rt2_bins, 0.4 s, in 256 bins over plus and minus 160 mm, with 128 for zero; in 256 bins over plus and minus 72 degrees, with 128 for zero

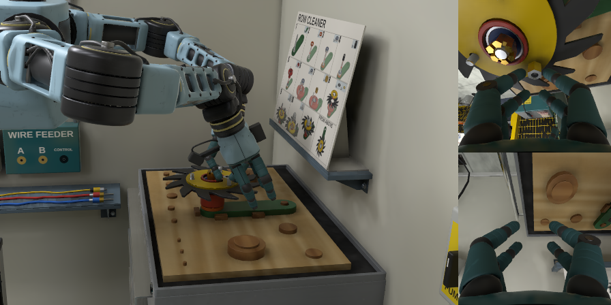R 475 -240 178, 42 0 -91, 0 100 0, 42, tips 19 -29 131, 19 29 131, -19 28 131, -19 -29 131. L 459 -21 132, -12 -36 -93, 95 -32 0, 24, tips 19 20 132, 19 -20 131, -19 -15 129, -19 15 129. Base. Camera 217 -1198 563, 19 93 -30, 98 -19 4

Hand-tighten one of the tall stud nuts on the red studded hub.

0 128 128 128 128 128 128 161 128 128 128 128 128 128 128 128 128 128 128 128 137 130 128 127 127 202 201 128 128 127 128 128 128 128 126 128 128 129 128 128 128 128
